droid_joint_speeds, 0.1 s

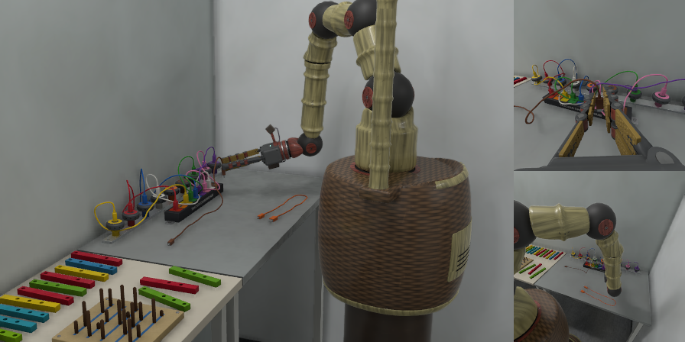R joints 37 34 49 87 109 72 9, 630 -141 119, 82 50 -26, 52 -85 0, 16. Torso joints 292. Base. Camera -613 1675 734, 51 -82 -28, -85 -53 0

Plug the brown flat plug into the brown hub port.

[-0.26, 0.19, 0.17, -0.20, 1.38, 0.34, -0.21, 1.00, 0.000, 0.000, 0.000, 0.00]
